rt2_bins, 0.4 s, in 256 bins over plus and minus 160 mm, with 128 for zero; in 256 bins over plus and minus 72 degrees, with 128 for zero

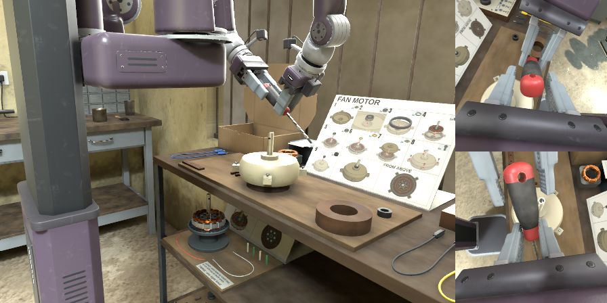R 388 -89 256, 8 61 -79, 99 6 14, 27. L 380 -38 291, 13 -75 -65, -99 -17 0, 49. Base. Camera -242 -705 352, 57 78 -24, 81 -59 1

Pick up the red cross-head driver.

0 128 128 128 128 128 128 207 130 115 117 128 128 128 123 128 128 128
